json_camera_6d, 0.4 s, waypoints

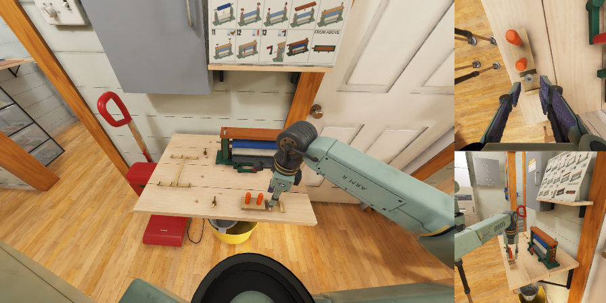R 160 150 520, 0 73 69, 33 -65 69, 35. Base. Head 21 43. Camera 539, 0 -73 -69
{"arm": {"position": [0.160, 0.150, 0.520], "rotation": [-0.943, -0.227, 0.242, 0.331, -0.649, 0.685], "gripper": 0.035}, "base": [0.000, 0.000, 0.000], "head": [0.369, 0.758]}

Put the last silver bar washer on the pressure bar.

{"arm": {"position": [0.159, 0.185, 0.549], "rotation": [-0.946, -0.220, 0.238, 0.324, -0.649, 0.688], "gripper": 0.035}, "base": [0.000, 0.000, 0.000], "head": [0.367, 0.756]}
